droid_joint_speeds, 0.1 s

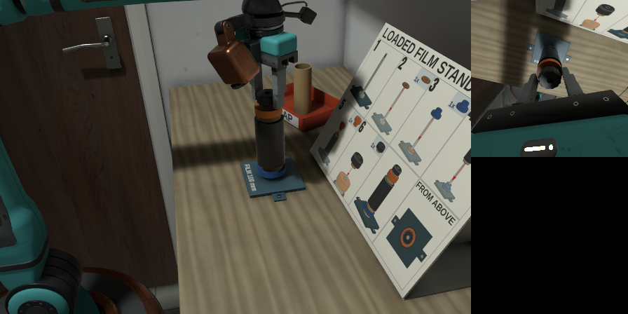R joints 6 -7 99 0 88 148, 579 -55 1039, 0 0 -100, 43 -90 0, 48. Camera 383 -800 1391, 14 84 -53, 97 -21 -8

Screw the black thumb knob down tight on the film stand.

[0.00, 0.01, -0.02, 0.00, 0.03, -2.08, 0.56]
